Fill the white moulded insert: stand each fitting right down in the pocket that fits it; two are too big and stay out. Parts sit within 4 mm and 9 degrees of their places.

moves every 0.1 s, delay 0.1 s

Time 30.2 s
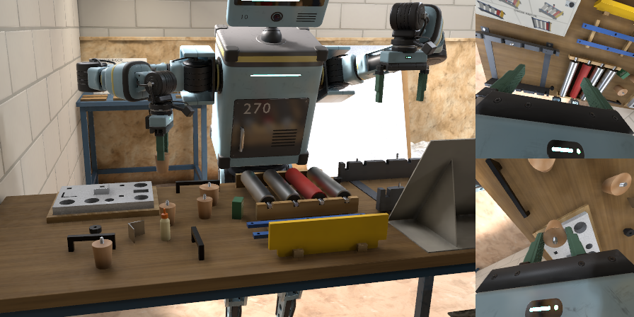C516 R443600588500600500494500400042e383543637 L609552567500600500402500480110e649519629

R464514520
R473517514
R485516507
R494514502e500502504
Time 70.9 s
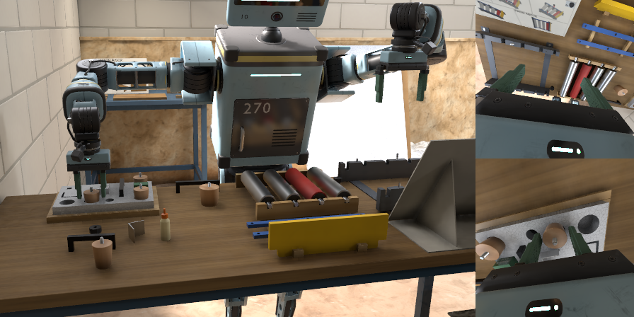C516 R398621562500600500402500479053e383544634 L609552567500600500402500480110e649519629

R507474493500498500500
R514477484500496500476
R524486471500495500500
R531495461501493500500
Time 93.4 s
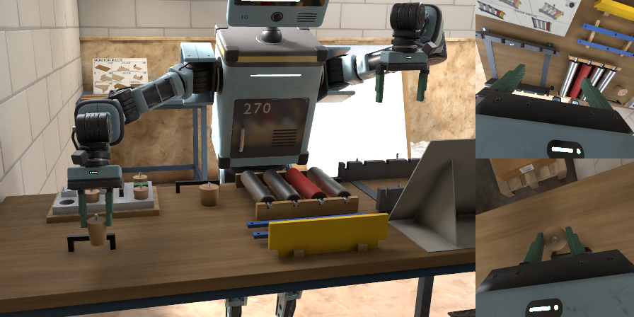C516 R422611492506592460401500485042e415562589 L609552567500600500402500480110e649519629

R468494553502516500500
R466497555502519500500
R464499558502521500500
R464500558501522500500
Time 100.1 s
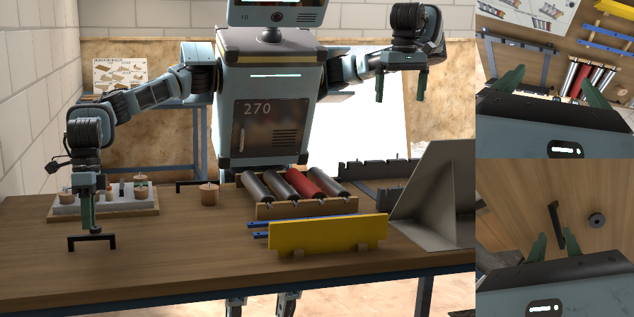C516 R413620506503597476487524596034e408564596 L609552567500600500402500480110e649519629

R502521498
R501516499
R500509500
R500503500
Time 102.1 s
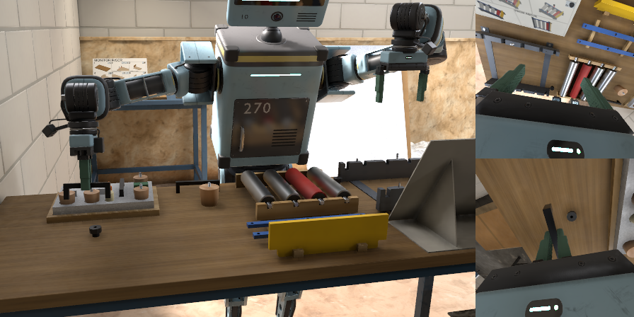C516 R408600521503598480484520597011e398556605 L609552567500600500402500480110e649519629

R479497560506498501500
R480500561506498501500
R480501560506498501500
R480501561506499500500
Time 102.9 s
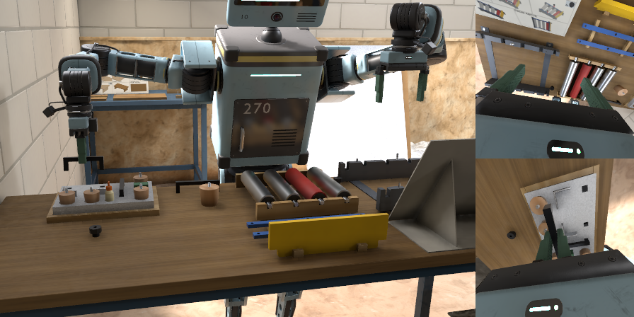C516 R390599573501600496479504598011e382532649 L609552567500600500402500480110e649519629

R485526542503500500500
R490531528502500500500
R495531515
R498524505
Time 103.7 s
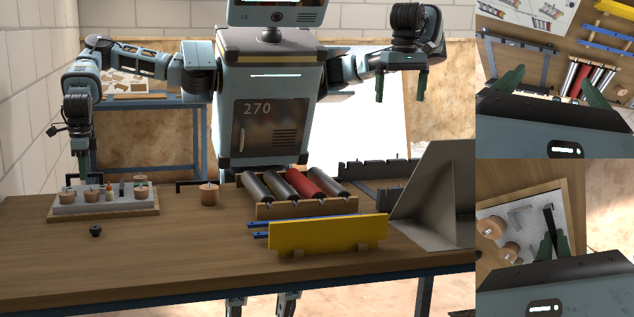C516 R384617590500600500478500598011e383526659 L609552567500600500402500480110e649519629

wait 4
R500501500
R499503501
R499505501
R500505500
R500505500
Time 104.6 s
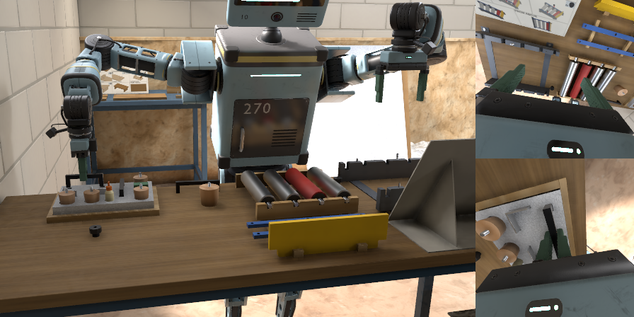C516 R384618590500600500479500598011e383526658 L609552567500600500402500480110e649519629

R500505500
R499506500
R499507500
R500506500
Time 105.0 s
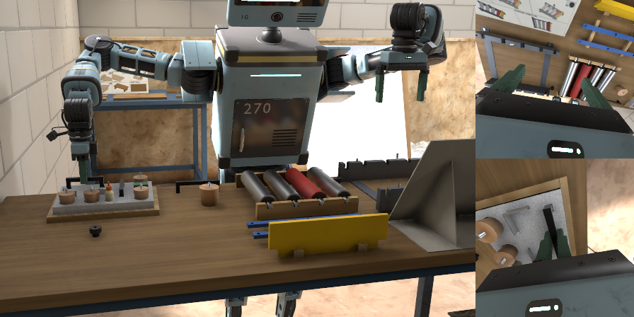C516 R384620590500600500478500598011e383527657 L609552567500600500402500480110e649519629

R500505499
R500505499
R500506500
R500505500
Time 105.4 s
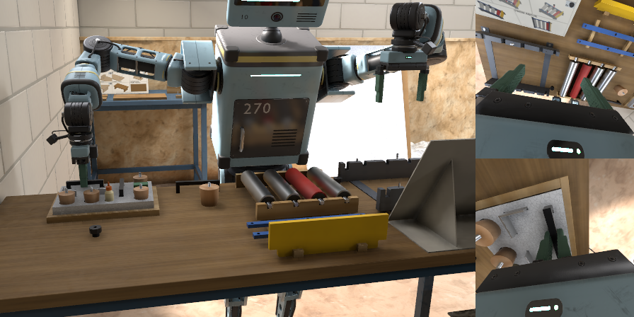C516 R384623590500600500478500598011e383528656 L609552567500600500402500480110e649519629

R500500500
hold
hold
hold
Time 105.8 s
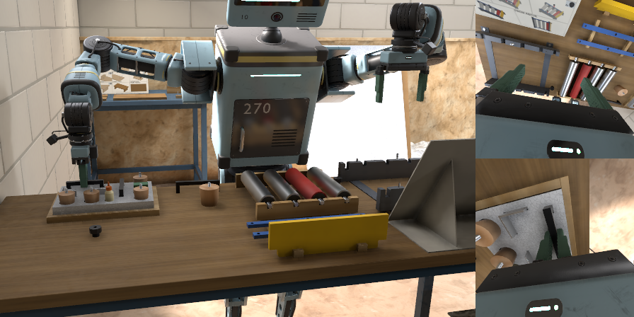C516 R384623590500600500478500598011e383528656 L609552567500600500402500480110e649519629

hold
hold
R500500500501500500510
hold
hold
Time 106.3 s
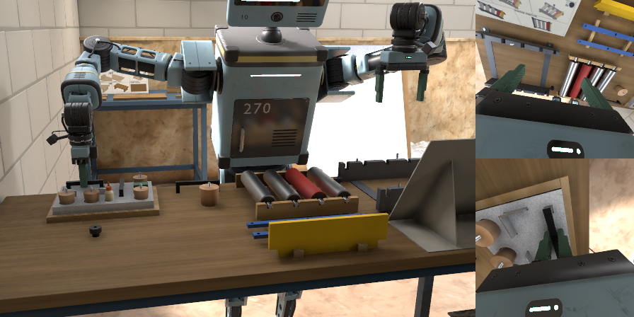C516 R384623590500600500478500598021e383528656 L609552567500600500402500480110e649519629

hold
R500496501
R500486501
R499473503
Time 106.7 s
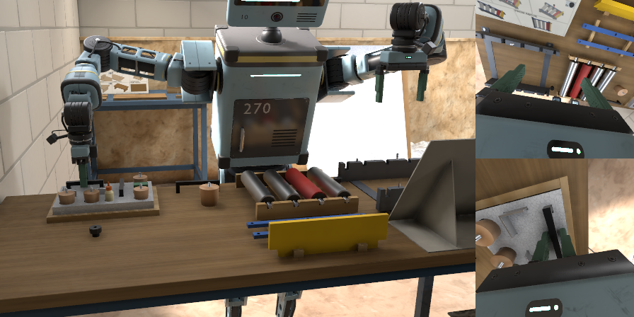C516 R384621590500600501478499598021e383527656 L609552567500600500402500480110e649519629

R499461507
R498453512500500500540
R497450515500500500540
R497453516500500499540e509487527
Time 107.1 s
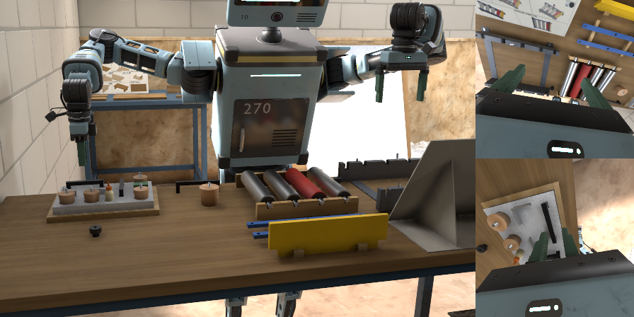C516 R383603594499600500479500598035e385521664 L609552567500600500402500480110e649519629

R498460514500500499527e508492522
R498469511
R498480507
R499488504
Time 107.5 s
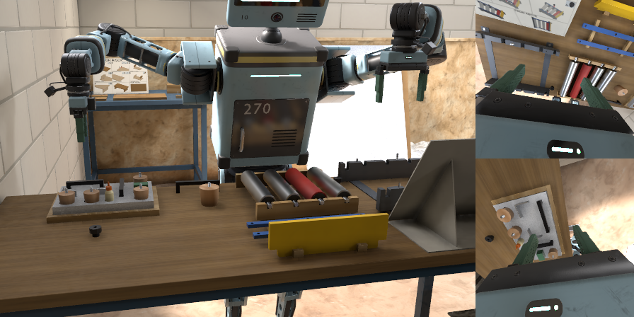C516 R382587599500600500479500598070e389516674 L609552567500600500402500480110e649519629

R500495502
hold
hold
hold
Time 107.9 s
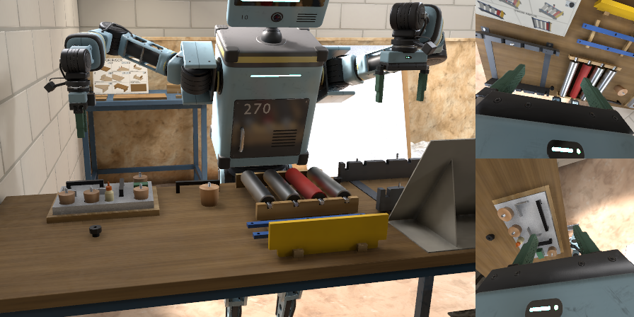C516 R382585600500600500479500598070e390515675 L609552567500600500402500480110e649519629

hold
hold
hold
hold
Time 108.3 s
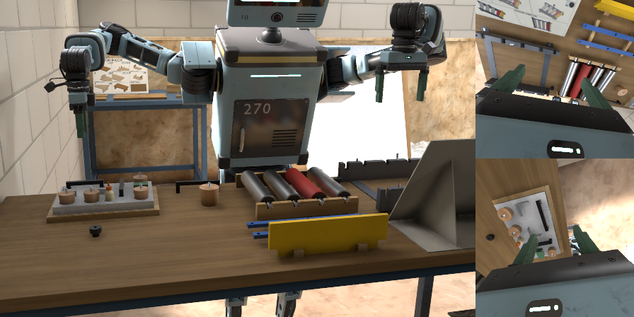C516 R382585600500600500479500598070e390515675 L609552567500600500402500480110e649519629

hold
hold
hold
hold
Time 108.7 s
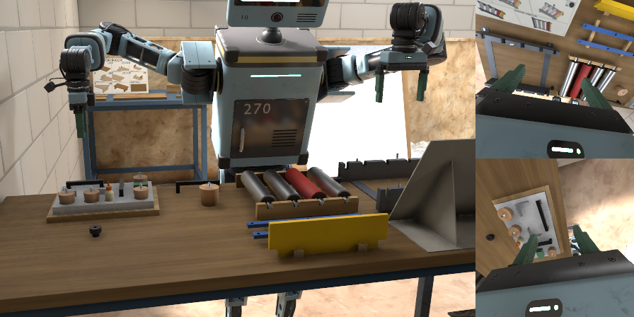C516 R382585600500600500479500598070e390515675 L609552567500600500402500480110e649519629

done
